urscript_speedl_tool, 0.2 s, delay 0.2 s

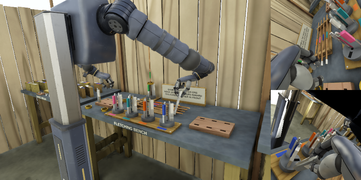R 243 284 963, -34 93 -11, -93 -32 18, 6, tips 15 35 124, 23 56 125, 7 56 126, -10 42 56, -22 41 51. L -223 283 1278, 26 94 22, -94 19 27, 22, tips 15 -29 124, 24 -66 125, 6 -65 125, -10 -40 66, -21 -39 59. Base. Camera 1221, -2 24 97, 100 6 0

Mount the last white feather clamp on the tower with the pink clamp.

speedl(in_tool([-0.010, 0.028, 0.009, 0.01, 0.10, -0.21]), a=5) # right
rq_move(255) # right
set_thumb([0.000, 0.000, 0.000]) # right
set_index([0.000, 0.000, 0.000]) # right
set_middle([0.000, 0.000, 0.000]) # right
set_ring([0.000, 0.000, 0.000]) # right
set_little([0.000, 0.000, 0.000]) # right
speedl(in_tool([-0.007, 0.019, -0.002, 0.11, -0.05, 0.22]), a=5) # left
rq_move(197) # left
set_thumb([0.000, 0.000, 0.000]) # left
set_index([0.000, 0.000, 0.000]) # left
set_middle([0.000, 0.000, 0.000]) # left
set_ring([0.000, 0.000, 0.000]) # left
set_little([0.000, 0.000, 0.000]) # left
set_base([0.000, 0.000, 0.00])
